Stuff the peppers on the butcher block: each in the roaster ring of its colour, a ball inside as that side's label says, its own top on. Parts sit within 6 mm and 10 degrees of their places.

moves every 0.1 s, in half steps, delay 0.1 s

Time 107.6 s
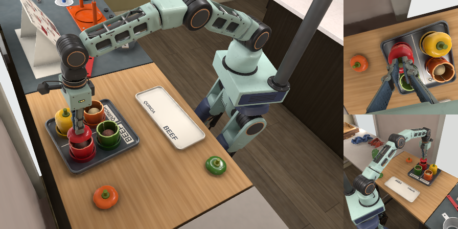C547 R447678397494600496446500584012e525594444

R500516500
R500530500
R500538500
R500532500
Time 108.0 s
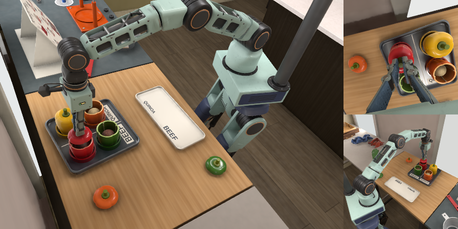C547 R447682397494600496446500584012e525595443

R500522500
R500514500500500500516
hold
hold
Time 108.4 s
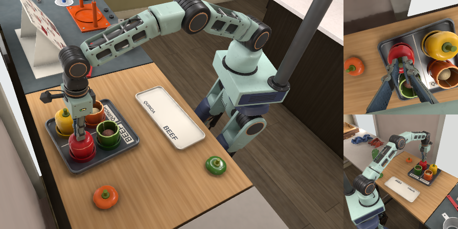C547 R446687397494600496446500584012e524597443

hold
hold
hold
R500482500
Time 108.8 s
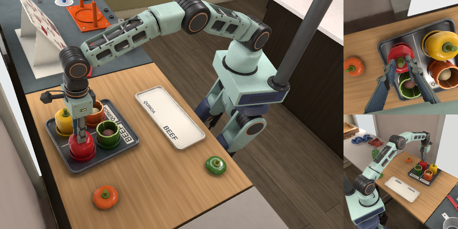C547 R447687397494600496446500584028e524597443

R503464496
R514454478
R528456456498498502508
R543476433497496504500
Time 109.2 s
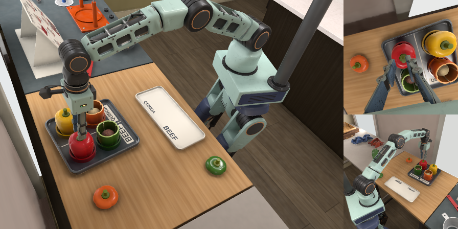C547 R449680394494600496446500584028e526594443

R553500422499496504500e536498460
R554516416500496502500e534510457
R551524420498498502500e528514460
R551530420497498504500
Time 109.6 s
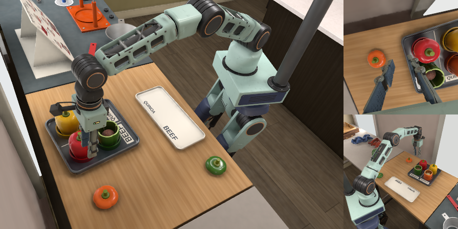C547 R460680377492599494443500582036e533593435

R553538420497496504500
R546540429497496504500
R538540440
R526536458498498502500
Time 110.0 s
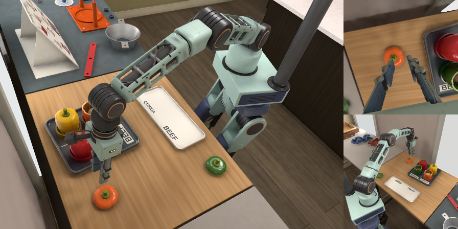C547 R470688361489599493441500581036e538598427

R517532475
R506516491
hold
R500500500
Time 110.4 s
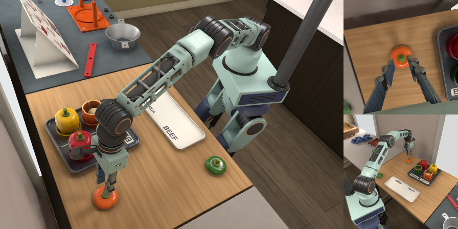C547 R473693356489599492441500581036e540602423

R500500500
R500504500
R500520500
R500538500
R500548500
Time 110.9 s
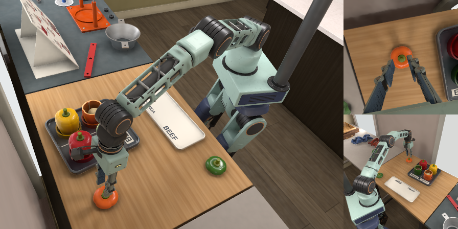C547 R474695356489599492441500581036e539603423

R500544500500498500474
R500530500
R500514500
hold
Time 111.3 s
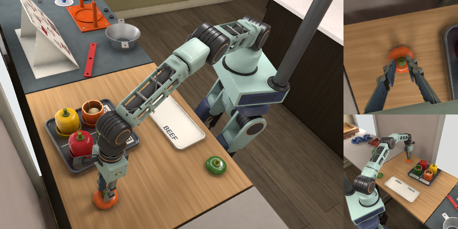C547 R473704356489599492440500580023e538607422

hold
R500480500
R499458504500500500497
R495432515
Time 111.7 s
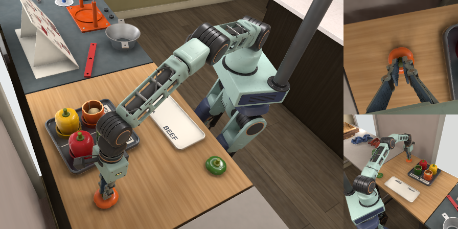C547 R474703356489599492440500580012e539607422

R490418531
R482416552
R479424571
R474438587
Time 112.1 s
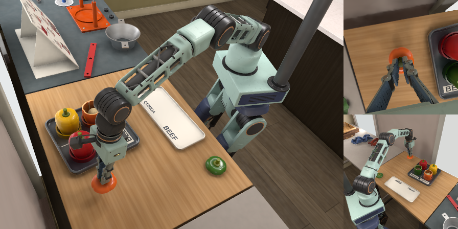C547 R471687362489599491440500580011e540594428

R470446594
R470460596
R470468598
R469474604
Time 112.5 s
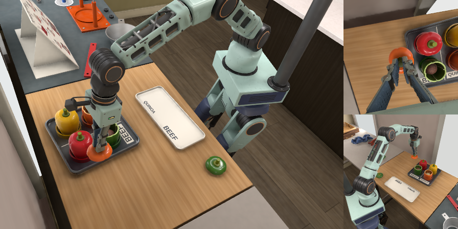C547 R465675382489599491440500580011e540580440

R471480602502502500496
R468488606502502500508
R469494604
R469500604
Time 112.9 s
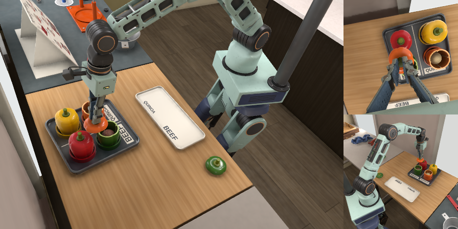C547 R458671405488599492441500580011e539572451

R469506604e487490538
R470516596e484496534
R475526581e482502529
R484532556e483506517
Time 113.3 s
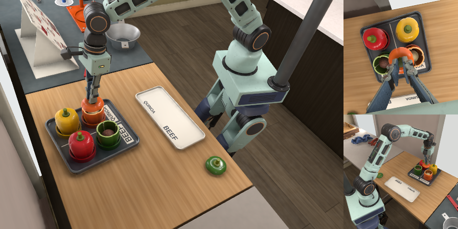C547 R451672428489599491441500580011e536569461

R490530533e486508508
R496518511
hold
hold
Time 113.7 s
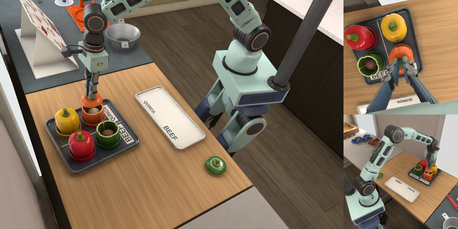C547 R449678436489599492441500580011e533571463

hold
R500516500
R502532500
R502536500
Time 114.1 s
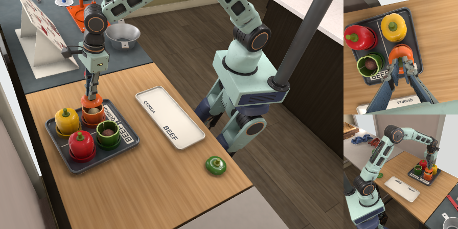C547 R449679436488599492441500580011e533571463

R500530500
R500522500
R500516500500500500516
hold
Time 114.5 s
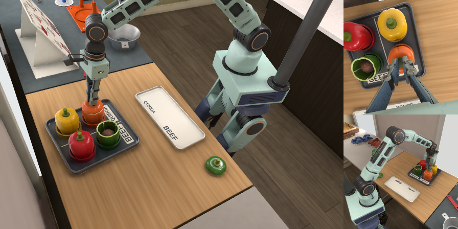C547 R449686436489599492441500580011e530573462

hold
hold
hold
hold
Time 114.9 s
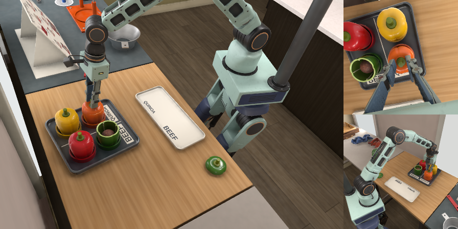C547 R449687436488599492441500580028e530574462

R500482500
R507462497
R533456488500498500500
R561462477502496498508
